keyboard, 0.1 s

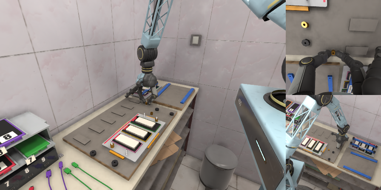R 24 407 770, 0 100 0, -85 1 53, 11, tips 0 -19 176, 30 124 157, 0 16 179, -30 125 157. Camera 447, 0 43 90, 100 -1 0

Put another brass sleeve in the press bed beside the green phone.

> r9 s1 x11 thumb 0 2 0 index 0 -2 1 middle 0 -1 0 ring 0 -1 1
